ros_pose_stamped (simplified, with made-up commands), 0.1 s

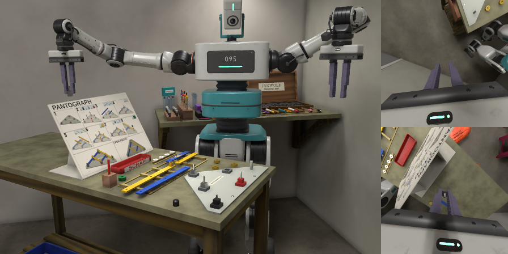R 334 -659 293, 0 0 -100, 18 -98 0, 16. L 379 389 287, 0 0 -100, -63 -78 0, 27. Base. Camera 1607 101 435, -96 -19 -22, -19 98 -2
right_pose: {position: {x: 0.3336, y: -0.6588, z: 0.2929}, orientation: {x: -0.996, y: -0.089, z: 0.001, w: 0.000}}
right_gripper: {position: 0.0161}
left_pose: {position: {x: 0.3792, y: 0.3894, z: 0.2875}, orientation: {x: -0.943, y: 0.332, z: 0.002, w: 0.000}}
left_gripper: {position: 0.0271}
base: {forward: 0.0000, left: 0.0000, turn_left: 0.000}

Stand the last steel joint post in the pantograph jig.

right_pose: {position: {x: 0.3381, y: -0.6284, z: 0.3074}, orientation: {x: -0.997, y: -0.076, z: 0.001, w: 0.002}}
right_gripper: {position: 0.0001}
left_pose: {position: {x: 0.3791, y: 0.3896, z: 0.2874}, orientation: {x: -0.943, y: 0.332, z: 0.002, w: 0.000}}
